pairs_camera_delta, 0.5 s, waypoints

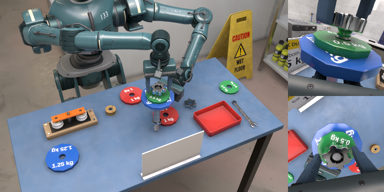R 55 -30 1203, 0 73 69, -99 9 -10, 68. L 50 30 1255, -58 58 -58, -82 -41 41, 27. Base. Camera 1056, 0 -72 -69

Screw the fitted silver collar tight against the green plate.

R: position x=+0 y=+0 z=+0 rotation rx=+0.0 ry=-46.0 rz=-43.0 grip=+1 | L: position x=+0 y=+0 z=+0 rotation rx=+0.1 ry=-0.2 rz=+0.2 grip=-19
